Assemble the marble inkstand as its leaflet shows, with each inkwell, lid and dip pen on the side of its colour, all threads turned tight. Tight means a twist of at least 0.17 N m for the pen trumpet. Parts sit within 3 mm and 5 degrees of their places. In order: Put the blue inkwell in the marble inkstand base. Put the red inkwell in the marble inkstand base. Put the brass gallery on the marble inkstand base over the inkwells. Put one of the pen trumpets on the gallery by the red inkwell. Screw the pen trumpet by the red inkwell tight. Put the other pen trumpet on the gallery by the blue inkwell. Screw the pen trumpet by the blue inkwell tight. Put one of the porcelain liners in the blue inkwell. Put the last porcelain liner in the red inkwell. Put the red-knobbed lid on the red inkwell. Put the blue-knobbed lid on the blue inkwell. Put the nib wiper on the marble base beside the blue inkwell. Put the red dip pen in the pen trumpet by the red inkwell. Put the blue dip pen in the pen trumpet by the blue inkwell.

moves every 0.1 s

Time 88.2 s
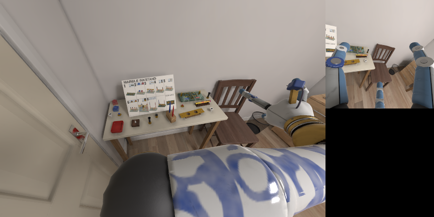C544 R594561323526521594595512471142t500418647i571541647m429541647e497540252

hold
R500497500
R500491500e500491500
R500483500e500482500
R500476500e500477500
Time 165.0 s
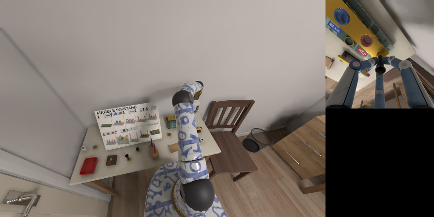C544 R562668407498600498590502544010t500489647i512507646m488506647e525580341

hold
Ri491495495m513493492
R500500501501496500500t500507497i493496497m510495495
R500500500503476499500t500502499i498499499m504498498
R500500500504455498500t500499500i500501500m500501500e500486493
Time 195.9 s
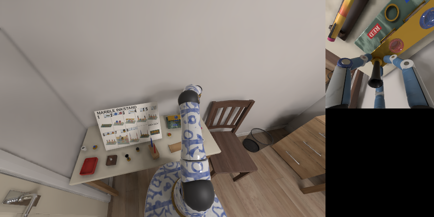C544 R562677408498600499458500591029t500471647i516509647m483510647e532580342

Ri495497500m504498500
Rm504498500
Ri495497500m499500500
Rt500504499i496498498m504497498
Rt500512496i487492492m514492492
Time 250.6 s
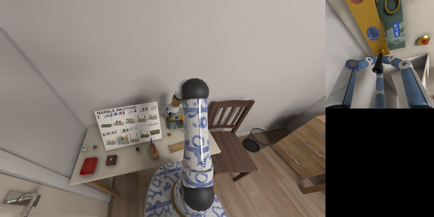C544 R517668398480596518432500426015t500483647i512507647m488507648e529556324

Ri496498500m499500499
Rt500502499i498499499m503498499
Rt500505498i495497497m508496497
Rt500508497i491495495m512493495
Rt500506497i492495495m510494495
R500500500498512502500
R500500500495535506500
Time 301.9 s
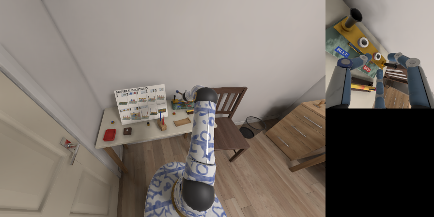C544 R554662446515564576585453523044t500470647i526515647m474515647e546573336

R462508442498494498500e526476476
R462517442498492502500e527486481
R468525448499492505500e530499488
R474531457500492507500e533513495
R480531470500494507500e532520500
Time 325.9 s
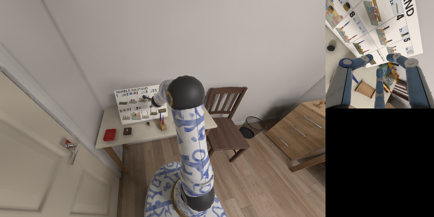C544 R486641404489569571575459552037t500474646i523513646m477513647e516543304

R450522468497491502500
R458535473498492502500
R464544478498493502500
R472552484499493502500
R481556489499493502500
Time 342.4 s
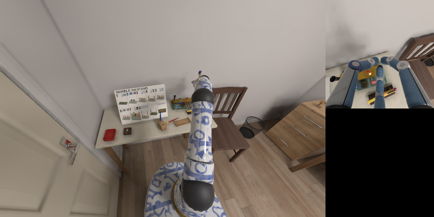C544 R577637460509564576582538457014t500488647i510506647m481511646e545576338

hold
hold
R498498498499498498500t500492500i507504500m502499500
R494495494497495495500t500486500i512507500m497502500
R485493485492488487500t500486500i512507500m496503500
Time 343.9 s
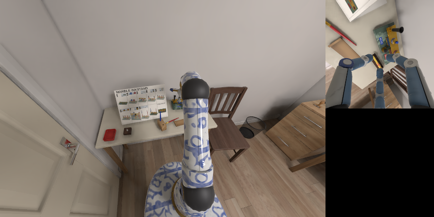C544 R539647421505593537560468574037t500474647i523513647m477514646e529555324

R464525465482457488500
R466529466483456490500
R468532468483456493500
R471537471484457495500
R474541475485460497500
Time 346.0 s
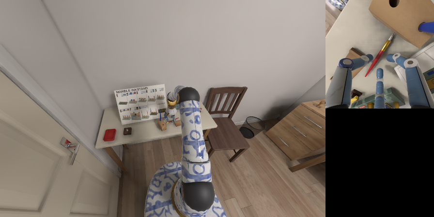C544 R519687402500600500451500587037t500474647i523513647m477514646e529574338

R501514500
R500509500
R499505500
R500502500
hold
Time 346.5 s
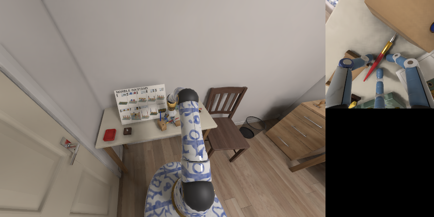C544 R519691402500600500451500587037t500474647i523513647m477514646e529577340

hold
hold
R500500500
R500501500
hold
R500501500i501501500
hold
R500501500
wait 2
Rt500505500i497498500m504497500
hold
Rt500505500i496498500
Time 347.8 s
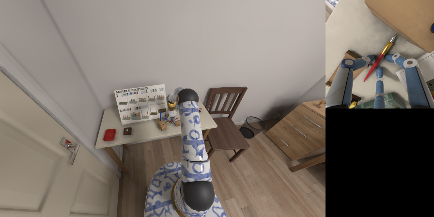C544 R518691402500600500451500587032t500477647i521512646m480512646e529577340

Rt500505500i496498500m504498500
Rt500505500i496498500m504498500
Rt500505500i496498500m504498500
Rt500505500i496498500m504498500
Rt500505500i496498500m504498500
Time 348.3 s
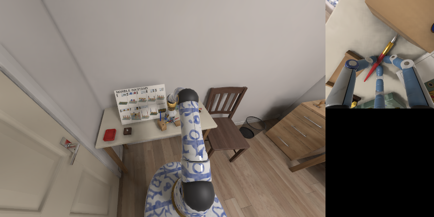C544 R519691402500600500451500587019t500484647i516509646m485509647e529577340

Rt500505500i496498500m504497500
Rt500500499i501500500m504497500
Rt500499500i501500500m504497500
Rm505496500
Rt500504499i497498499m503498498
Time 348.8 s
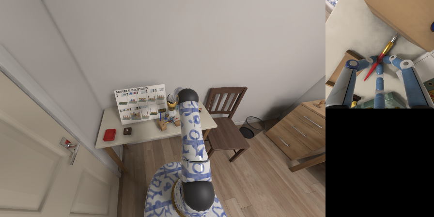C544 R519691402500600500451500587016t500483647i515509647m489507648e529577340

Rt500509496i491494496m508495495
Rt500514493i485491491m513491490
Rt500514493i485491491m514490490
hold
Ri491492494m510491493
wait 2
R500499500
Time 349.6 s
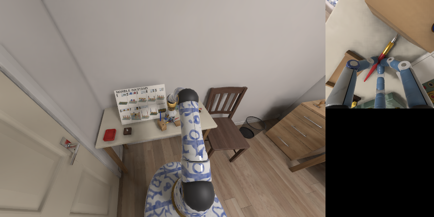C544 R519691402500600500451500587006t500486646i507507643m495506644e529577340

R501496501
R502492501t500510495i494494496m508492495
R503489501t500506498i499497499m502495498
R504489502t500505498i500497500m501496499
R504491502
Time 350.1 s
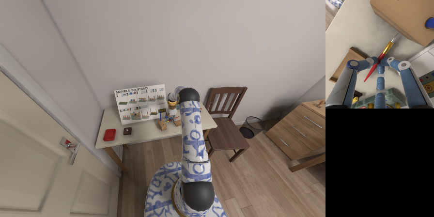C544 R520687403500600500451500587006t500486646i508507644m495507644e530575339

R502495501
Rt500505498
hold
hold
R500495500501499500500
R501490500502498501500
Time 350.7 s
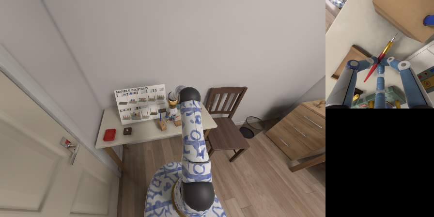C544 R520685403500600501451499587007t500486646i508507645m494507645e530574338

R502484501505497501500
R504478503508496501500
R506471504512494501500
R509467507516492501500
R513467511519491500500
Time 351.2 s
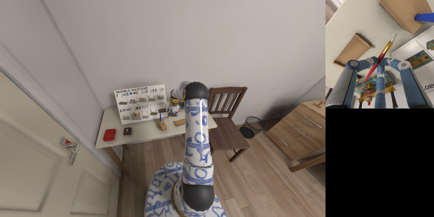C544 R522675405498599515444486582007t500486646i508507645m494507645e534562330

R518469515520491499500
R520472518520491497500
R522473520521491496500
R524476521521491495500
R525479523521492494500
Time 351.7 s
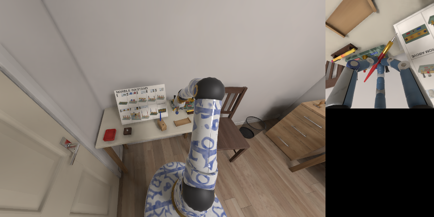C544 R534658417496585553429460559007t500486646i508507645m494507645e540553320

R525481525521493491500
R526483525521494489500
R525485524520495487500
R525487524519497486500
R524487526519498483500
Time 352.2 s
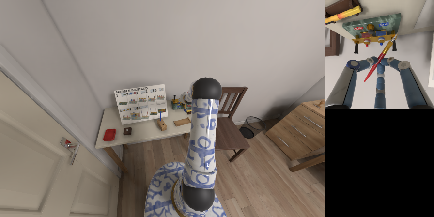C544 R547648430504560580416459535007t500486646i508507645m494507645e536554322

R525488527519500481500
R525490527519501480500
R526491527519502479500
R527492528519504477500
R527493529519504478500
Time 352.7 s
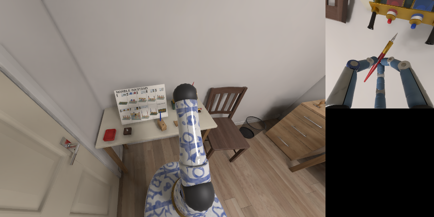C544 R563642445521527594405483526007t500486646i508507645m494507645e523568334

R526497529516504481500
R525501528513503485500
R520504522509503490500
R514505515505502495500
R509505509
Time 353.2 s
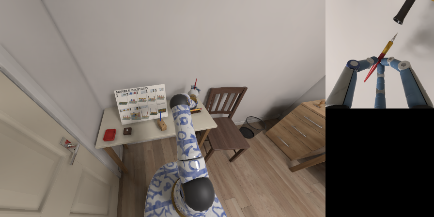C544 R575642458529502596404500529007t500486646i508507645m494507645e523588344

R505505506
R501503503
hold
R500500500
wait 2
R500501500
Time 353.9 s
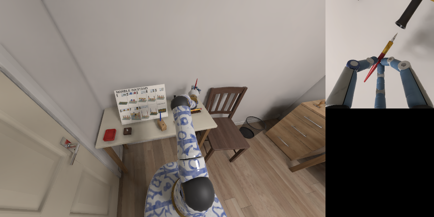C544 R576643459530502596404500530007t500486646i508507645m494507645e524591346

R501503500
R502504501
R503505501
R502507500
R501507500
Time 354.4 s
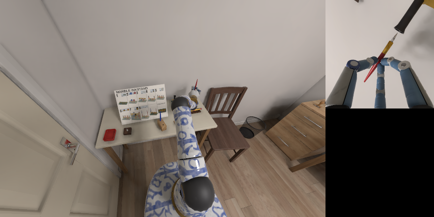C544 R577646460529502596404500529007t500486646i508507645m494507645e524593346

R500507500
R500508500
R500507500
R500507500
R500507499
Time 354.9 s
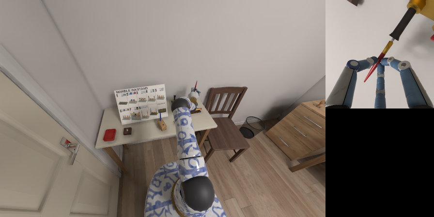C544 R577649460530502596404500530007t500486646i508507645m494507645e525596347

R501508499
R500508500
R500507500
R500507500
R500508500
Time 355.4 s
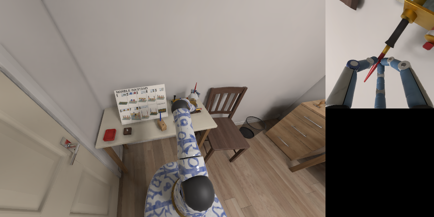C544 R577654460530502596404500530007t500486646i508507645m494507645e525599348

R500508500
R500507500
R500505499
R500504500
R499502500
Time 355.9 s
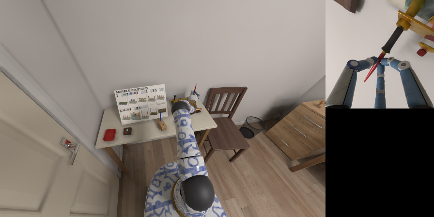C544 R577657460530502596404500530007t500486646i508507645m494507645e525602348

hold
hold
hold
hold
Rt500502499i502499500m498498500
Rt500496500i507502501m491502501
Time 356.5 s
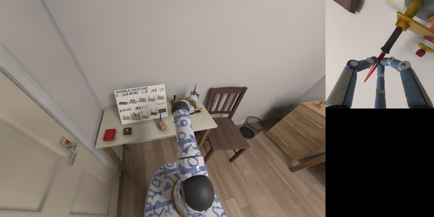C544 R577657460530502595404500530008t500486646i509507645m494507645e525602348

Rt500493500i510504502m487504502
Rt500492500i509504502m488505502
Rt500495500m493504501
hold
Rm499500500
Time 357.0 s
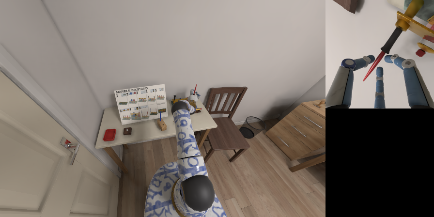C544 R577657460530502596404500530028t500478646i518511647m481511646e525602348

hold
hold
R500499497
R497494488500500501500
R492487478500499504500
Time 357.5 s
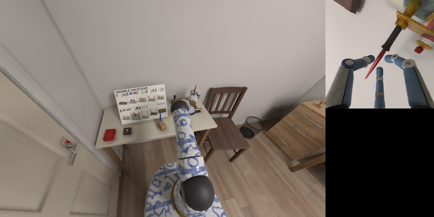C544 R576656456529502596404499529028t500478646i519511647m481511647e524600348

R486482470499499515500
R479481465499499526500
R473484464498499538500
R469489466497500546500
R467493467496502551500
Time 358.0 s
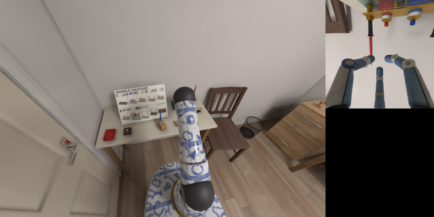C544 R562649438522521595422445530028t500478646i519511647m481511647e525573337

R466495466495504552500
R466497466494506551500
R466498467492507550500
R467499468491509549500
R467500468490511548500
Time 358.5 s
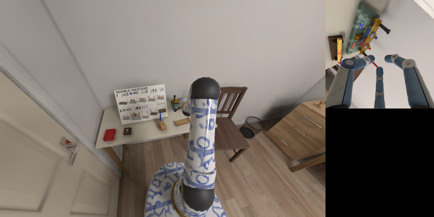C544 R544648420506545589500411545028t500478646i519511647m481511647e536553321

R466501467488513548500
R465501465486514549500
R466502466484516548500e529488476
R467503468483517546500e530493480
R467504468481519544500e530497483
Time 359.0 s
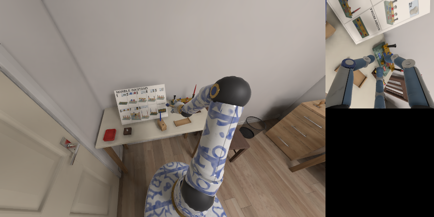C544 R525650402484562577576458550028t500478646i519511647m481511647e548546309

R467506468480519542500e532502486
R467507468479520541500e533506491
R468509469478519538500
R469513470481516530500
R472517474486511521500
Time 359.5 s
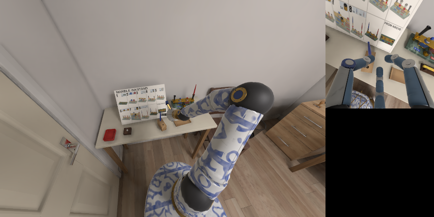C544 R508655385465571561594528522028t500478646i519511647m481511647e561548305

R480516482492506512500
R490511491
R497506496
hold
R500500500
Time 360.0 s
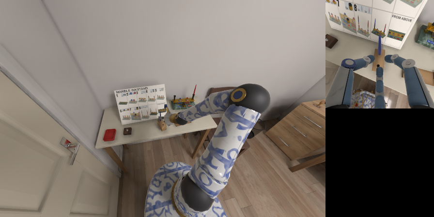C544 R504659381462571559592535517028t500478646i519511647m481511647e564551308

hold
hold
hold
R497506505
R494513510
R490517516500500501500
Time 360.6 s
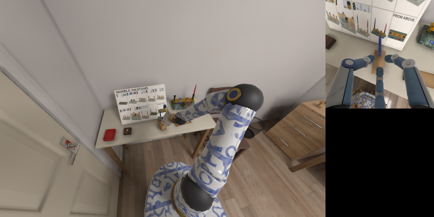C544 R502663384462571559592535518028t500478646i519511647m481511647e564554312

R488517519
R489513517
R492507512
hold
R500500502
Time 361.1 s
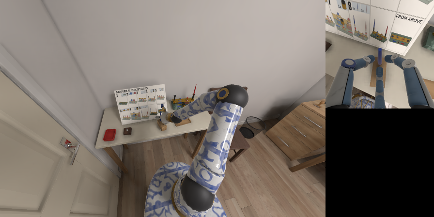C544 R498668391461571559592536517028t500478646i519511647m481511647e561560321

hold
hold
Rt500503501i498498500
hold
Rt500503501i497499500
Rt500503501i497499501
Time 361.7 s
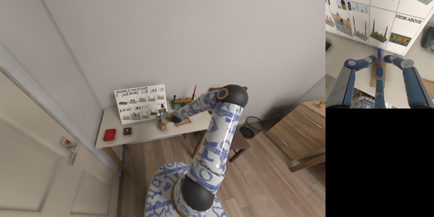C544 R498668391461571559592536517024t500481647i517510647m481511647e561560321

Rt500504500i497499500
Rt500505500
Rt500506499i497498500
hold
Ri497498500
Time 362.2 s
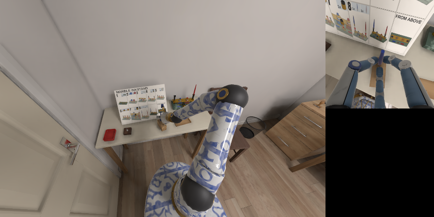C544 R498668391461571559592536517018t500487647i514508648m481511647e561560321

Ri497498499
Rt500502499i496497499
Rt500503498
R500499500t500504498i496497499
R500495500t500504498i495496498
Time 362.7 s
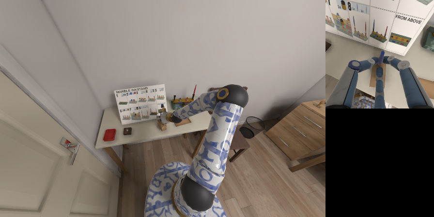C544 R498667391461571559592536517016t500488646i512508648m481511647e561560321

R500491499i495495497
R500485499
R500482500
R500483500
R500488500
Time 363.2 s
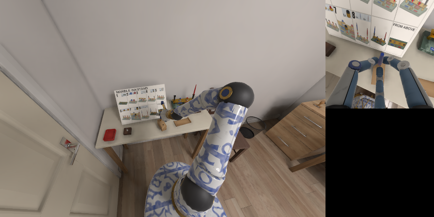C544 R498660391461571559592536517016t500489646i511507648m481511647e559554315

R500494500
hold
hold
hold
R500489500
R500477502500501500500
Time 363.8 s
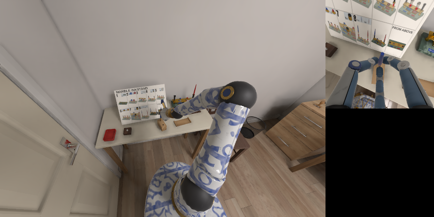C544 R498656391461571559592536517016t500489646i511507648m481511647e559552313

R504464508499504500500
R510456518499506499500
R517461531498509499500
R523469544498513499500
R527477554499515499500
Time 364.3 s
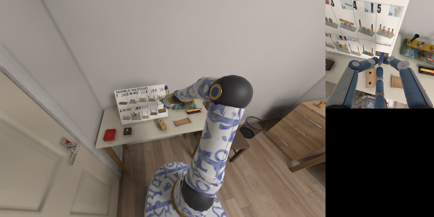C544 R506638407472573562594535501016t500489646i511507648m481511647e545543305

R529483557501515499500
R532489558501515499500
R532493558502515499500
R531497558502515499500
R530500556503515499500
